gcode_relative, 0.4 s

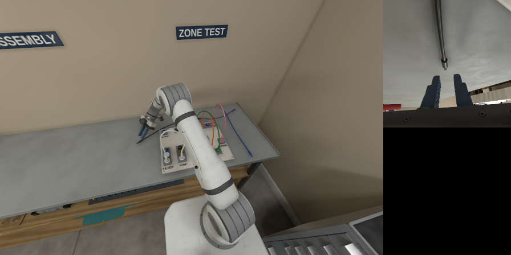R 593 326 51, -39 59 -71, -83 -55 -1, 21. Base. Head -13 46. Camera 2 132 675, 68 -16 -72, -22 -97 0

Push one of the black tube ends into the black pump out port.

G91 G1 X-4.0 Y9.7 Z-30.7 A0.1 B0.1 C-0.8 S21.4
